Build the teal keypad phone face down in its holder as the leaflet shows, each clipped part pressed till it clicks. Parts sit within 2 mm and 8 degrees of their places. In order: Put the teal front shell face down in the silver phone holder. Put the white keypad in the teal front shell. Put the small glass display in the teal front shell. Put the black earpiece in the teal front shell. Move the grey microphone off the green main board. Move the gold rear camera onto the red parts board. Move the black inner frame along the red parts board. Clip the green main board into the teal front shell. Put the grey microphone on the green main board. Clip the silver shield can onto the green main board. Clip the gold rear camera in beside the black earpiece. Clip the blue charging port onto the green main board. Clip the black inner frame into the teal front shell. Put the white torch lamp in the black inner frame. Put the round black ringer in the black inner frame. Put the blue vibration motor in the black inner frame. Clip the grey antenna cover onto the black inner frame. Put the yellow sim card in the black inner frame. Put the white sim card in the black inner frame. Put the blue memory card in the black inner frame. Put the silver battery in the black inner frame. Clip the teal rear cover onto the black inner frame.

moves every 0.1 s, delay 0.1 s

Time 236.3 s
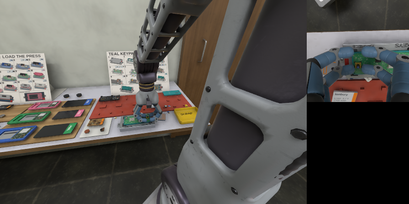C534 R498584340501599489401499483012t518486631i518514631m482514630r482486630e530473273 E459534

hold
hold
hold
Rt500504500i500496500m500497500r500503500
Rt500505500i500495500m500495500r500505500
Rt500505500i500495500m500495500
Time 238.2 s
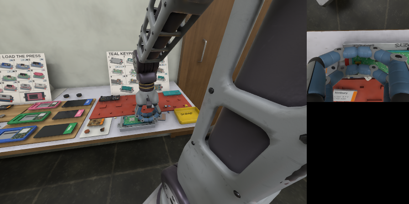C534 R498584340501600491402499482000t518493630i518506631m482506630r482494630e530473272 E459534

R500508499m500497499
R500508499m500498500r500502500
R500508499t500501499m500498500
hold
hold
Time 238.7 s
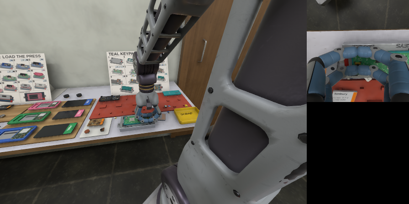C534 R498585340501600492402499482000t518493630i518506631m482506628r482493628e530473272 E459534

hold
R500502500i500498498m500499501
R500499500
R500494500r500502501
R500490499
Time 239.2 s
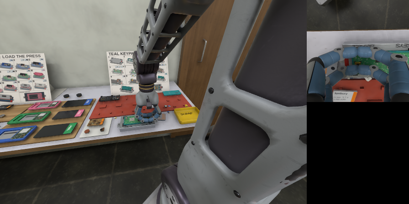C534 R498584340501600492402499482000t518493630i518506630m482506629r482494629e530473272 E459534

R500492499
hold
hold
R500500500
hold
R500498502500507500500
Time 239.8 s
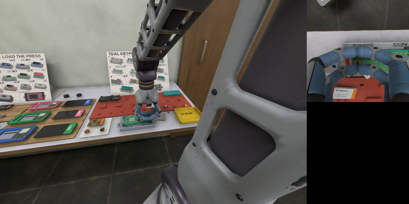C534 R498582340501600491402499482000t518493630i518506630m482507630r482493630e531473271 E459534

R501496506499518500500
R502495510498529500500
R502497512497537500500
R502499513497541501500t500500499i500499499m500499499r500501499
R502501512497542501500t500495500i500504500m500504500r500496500
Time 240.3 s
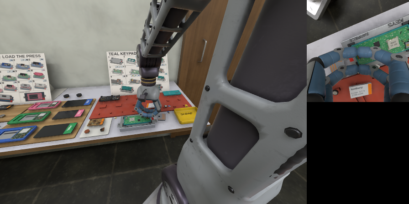C534 R498580344496599489403499525000t518493630i518506630m482507630r482493630e530473273 E459534

R502501511498542501500t500490501i500510501m500510501r500490501
R502500511498542501500t500490501i500511501m500511501r500489501
R502500510498542502500m500508501
R502501510499542503500t500498500m500503500
R502501509499542503500r500499500
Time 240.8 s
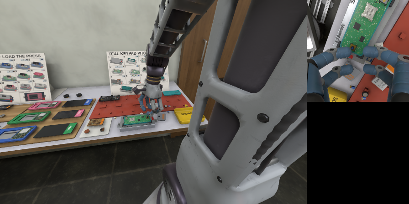C534 R499581349486599491445500583019t518482631i518517631m482517631r482483631e529473276 E459534

R502501509499542503500t500501500i500500499r500501500
R502501509500542503500r500501500
R502501509501543502500
R501502508501543502500
R501502508501542503500i500500501
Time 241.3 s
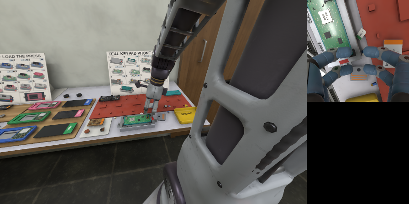C534 R500581355479598504516499599018t518483631i518517630m482517630r482483631e529473273 E459534

R501503508501542503500
R501503509502542502500
R501504509502543502500
R501504508503543502500
R500506508503542502500
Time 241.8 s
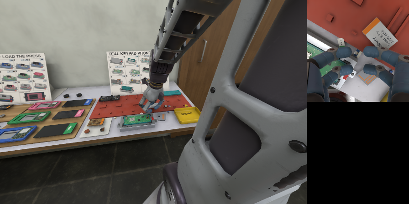C534 R500583360484597521579499562018t518483631i518517631m482517630r482483631e530473269 E459534

R499507507503540501500
R499509507502537501500
R500512505502531500500
R500513503502523500500
R500507501501512500500
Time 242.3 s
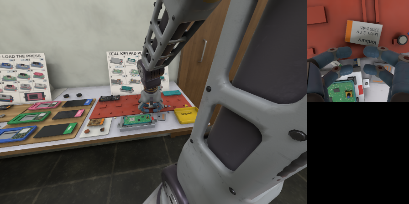C534 R501588363500595530600499504018t518483631i518517631m482517630r482483631e530473273 E459534

R500502500
hold
hold
R500501500
R500503500
R500506500500501500500
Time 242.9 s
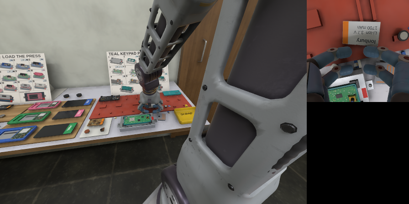C534 R501589363502595530600499498018t518483631i518517631m482517630r482483631e529473275 E459534

R500506500
R500506500
R500505500
R500504500
hold
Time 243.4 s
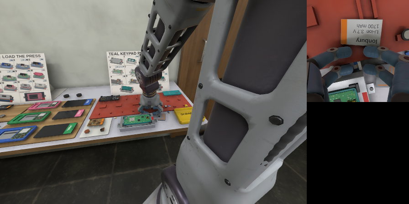C534 R501592363502595530600499497018t518483631i518517631m482517630r482483631e528473277 E459534

hold
Rt500502500i500497500m500498500r500502500
Rt500505500i500495500m500495500r500505500
Ri500495500r500505500
Rt500504500i500494500m500495500r500505500
Rt500503500i500494500m500495500r500505500
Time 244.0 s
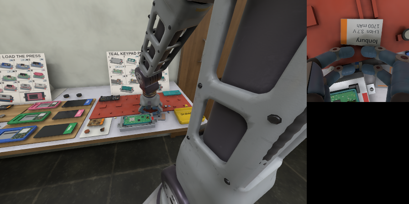C534 R501592363502595531600499497009t518487631i518513631m482514631r482487631e528473277 E459534

Rt500503500i500494500m500500499r500500499
Rt500504499i500494499m500500499r500500499
Rt500504500
Rt500504500
Rt500504500
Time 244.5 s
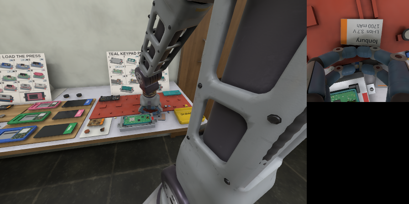C534 R501592363502595530600499497000t518492631i518506631m482514631r482487631e528473277 E459534

Rt500500499i500497498m500497499r500503499
Rt500500498i500496497r500504498
Rt500501498i500495497m500496498r500505498
hold
hold
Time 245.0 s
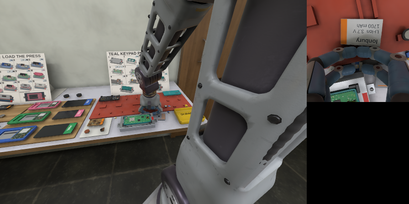C534 R501592363502595530600499497000t518492630i518505630m482514631r482487631e528473277 E459534

R500498500
R500496500
R500493500
R500491500
R500493500
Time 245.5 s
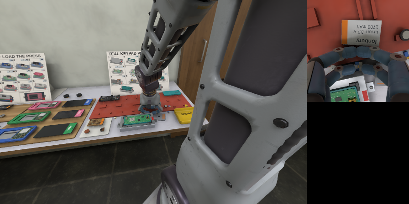C534 R501590363502595530600499497000t518492630i518505630m482514631r482487631e529473276 E459534

hold
hold
R500493500t500501499
R498486498
R487482490500497500500
R473484481500494499500
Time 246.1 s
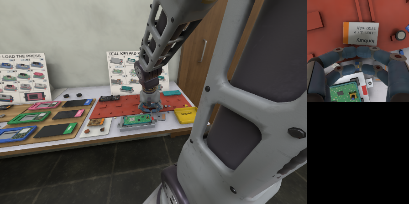C534 R501586363502595531600499497000t518492630i518505630m482514631r482487631e530473273 E459534

R458488471501491498500i500497499
R450494466501490498500
R451498466500490499500
R458501470500492500500i500498498
R470504479500494500500
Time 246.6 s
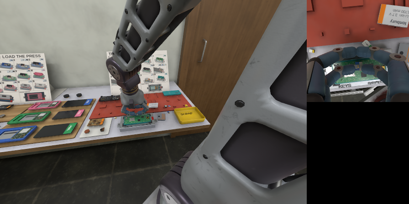C534 R481581349501595532599496511000t518492630i518504630m482514631r482487631e535473269 E459534

R481506486
R491505494499498500500
hold
hold
hold
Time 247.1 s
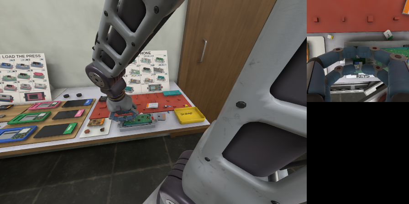C534 R472582343499595532598495517000t518492630i518505630m482514631r482487631e533473271 E459534

R500502500t500501499
R499504500498501500500
R499505500
R500505500
R500504500
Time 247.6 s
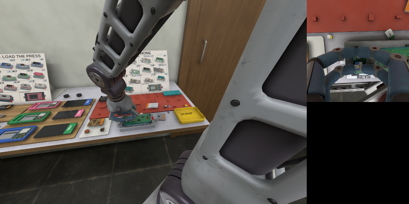C534 R472584343499595530599496516000t518492630i518505630m482514631r482487631e532473272 E459534

R500502500
Rm500495498
hold
hold
Rt500500499i500499499m500496498r500503498
